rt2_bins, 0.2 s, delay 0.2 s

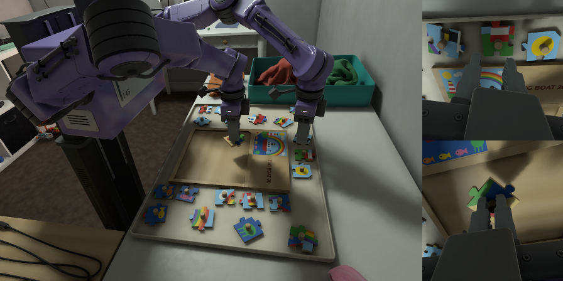R 408 9 81, 0 0 -100, 7 -100 0, 11. L 600 47 74, -1 0 -100, -13 -99 0, 30. Base. Camera 575 -615 534, -29 76 -58, 95 29 -10

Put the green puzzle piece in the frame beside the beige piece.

0 93 147 125 128 128 87 238 129 127 122 128 128 128 174 128 128 128
